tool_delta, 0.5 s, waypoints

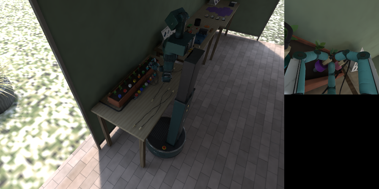R 99 1194 1668, -41 1 91, 88 -26 40, 21, tips 0 -19 138, 16 9 136, -16 9 137. Base. Camera 2154, -1 73 68, 100 1 0

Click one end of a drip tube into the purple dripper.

R502502496500500500509t500497498i506503501m497502500 B500500500
